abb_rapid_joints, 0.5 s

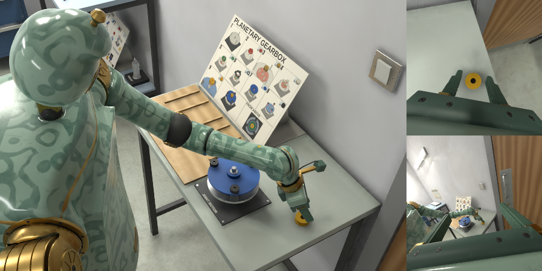R joints 21 60 22 107 -73 87 -64, 414 -332 1318, 39 92 -7, 92 -39 -6, 110. L joints 41 15 -40 71 44 -81 -129, 602 170 852, 46 -3 -89, -7 -100 0, 54. Torso joints 397. Base. Camera 256 -589 1867, 5 73 -69, 100 -7 0
T_ROB_R: MoveAbsJ [20.7,59.6,22.4,107.0,-72.7,86.8,-63.7], vmax, fine, tool0;
T_ROB_R: g_MoveTo 110.0;
T_ROB_L: MoveAbsJ [41.0,15.4,-39.7,71.2,43.9,-81.4,-128.8], vmax, fine, tool0;
T_ROB_L: g_MoveTo 53.5;
Set_torso [396.9];
Set_base [0.0,0.0,0.0];

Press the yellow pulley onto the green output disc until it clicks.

T_ROB_L: MoveAbsJ [39.6,14.7,-41.7,67.5,40.3,-75.4,-129.8], vmax, fine, tool0;
